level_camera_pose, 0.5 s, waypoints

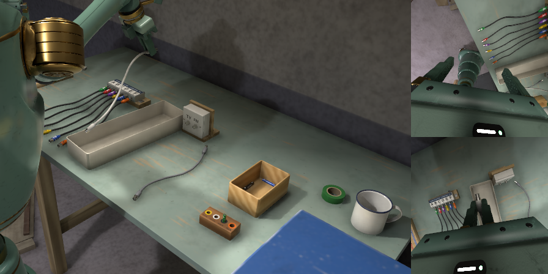R -140 499 1272, 32 90 28, 66 0 -75, 11. L -552 458 1243, 0 100 0, 98 0 17, 110. Camera 781, 3 53 85, 100 -5 0
R465625568532590528566500425011 L362615561500600500598500517110

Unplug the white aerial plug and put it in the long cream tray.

R473673576533590528566499425000 L362614561
